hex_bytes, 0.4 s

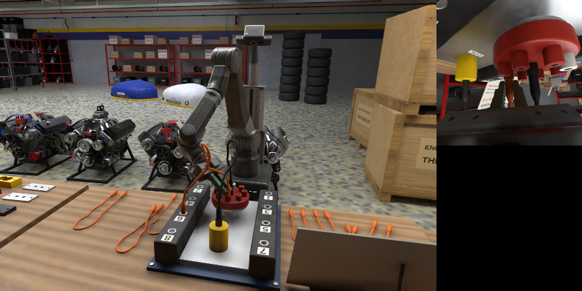R 30 434 909, 62 56 -55, 66 1 75, 14. Base. Camera 577, 0 29 96, 100 -1 0

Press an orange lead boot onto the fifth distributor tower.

80B8077FF7FF81580BC56800800800
